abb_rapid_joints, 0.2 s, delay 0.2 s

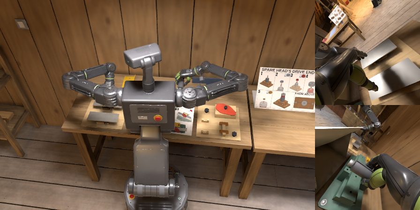R joints 97 71 -111 111 145 -45 -76, 393 -178 193, 3 35 -94, 7 93 35, 30, tips 16 22 124, 21 67 125, 4 67 125, -13 68 121, -28 64 109. L joints 85 66 -98 114 108 -106 -136, 292 322 136, 0 0 -100, 100 -10 1, 96, tips 15 13 123, 21 -106 124, 4 -106 125, -13 -107 122, -28 -104 102. Torso joints 470. Base. Camera -1079 -141 1501, 69 6 -72, 5 -100 -3
T_ROB_R: MoveAbsJ [97.3,70.6,-110.7,110.9,144.8,-45.3,-76.4], vmax, fine, tool0;
T_ROB_R: g_MoveTo 30.3;
T_ROB_R: Set_thumb [15.8,22.1,124.2];
T_ROB_R: Set_index [20.8,67.3,125.4];
T_ROB_R: Set_middle [4.2,67.4,125.0];
T_ROB_R: Set_ring [-12.6,67.8,121.3];
T_ROB_R: Set_little [-28.0,64.1,109.1];
T_ROB_L: MoveAbsJ [85.1,66.0,-97.7,114.0,108.3,-106.5,-135.6], vmax, fine, tool0;
T_ROB_L: g_MoveTo 96.0;
T_ROB_L: Set_thumb [14.7,12.7,122.5];
T_ROB_L: Set_index [21.1,-105.7,124.2];
T_ROB_L: Set_middle [4.0,-106.2,125.3];
T_ROB_L: Set_ring [-12.6,-106.9,121.5];
T_ROB_L: Set_little [-28.2,-104.4,102.2];
Set_torso [470.3];
Set_base [0.0,0.0,0.0];

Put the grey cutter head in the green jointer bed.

T_ROB_R: MoveAbsJ [92.3,55.9,-108.8,107.6,141.6,-33.7,-70.2], vmax, fine, tool0;
T_ROB_R: g_MoveTo 15.3;
T_ROB_R: Set_thumb [17.2,59.1,110.2];
T_ROB_R: Set_index [20.1,46.7,118.3];
T_ROB_R: Set_middle [4.0,57.4,121.8];
T_ROB_R: Set_ring [-11.8,63.0,119.9];
T_ROB_R: Set_little [-27.9,64.0,109.1];
T_ROB_L: MoveAbsJ [85.3,66.2,-97.6,114.3,108.5,-106.6,-135.4], vmax, fine, tool0;
Set_torso [468.3];
Set_base [-0.2,-0.2,0.0];
